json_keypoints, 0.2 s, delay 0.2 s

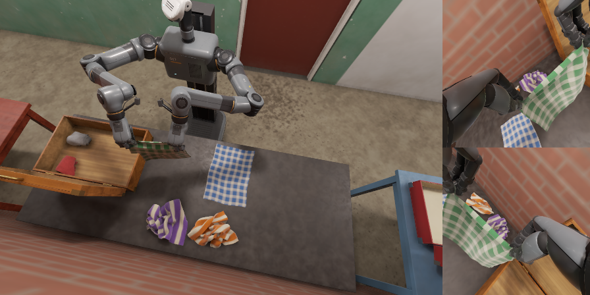R 628 -94 1154, 0 1 -100, 93 37 0, 0, tips 17 39 124, 24 51 125, 6 50 125, -13 47 121. L 594 98 1154, 0 -1 -100, -100 -2 0, 0, tips 15 -39 124, 24 -52 125, 6 -51 125, -13 -48 121. Base. Camera 918 348 1999, -39 -6 -92, -22 97 3
{"right": {"points": [627.7, -94.9, 1273.8, 618.5, -97.8, 1153.7, 637.1, -90.4, 1153.8], "thumb": [17.3, 38.8, 123.6], "index": [23.8, 51.1, 125.1], "middle": [5.6, 49.8, 124.5], "ring": [-12.6, 47.3, 121.2]}, "left": {"points": [593.7, 98.4, 1273.9, 583.8, 97.6, 1153.9, 603.8, 98.1, 1153.9], "thumb": [15.0, -39.5, 124.1], "index": [23.9, -51.9, 125.3], "middle": [5.6, -50.9, 124.6], "ring": [-12.6, -47.7, 120.9]}, "base": [0.0, 0.0, 0.000]}

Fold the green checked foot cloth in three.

{"right": {"points": [643.6, -135.0, 1286.1, 635.1, -139.5, 1166.0, 652.3, -129.4, 1166.1], "thumb": [22.9, 79.1, 99.8], "index": [21.8, 25.3, 111.2], "middle": [5.6, 38.3, 117.8], "ring": [-13.2, 47.9, 121.2]}, "left": {"points": [579.3, 48.5, 1286.3, 569.3, 45.9, 1166.3, 589.0, 49.4, 1166.2], "thumb": [23.3, -82.6, 98.9], "index": [21.8, -25.2, 111.1], "middle": [5.6, -37.6, 117.1], "ring": [-13.1, -48.0, 120.9]}}
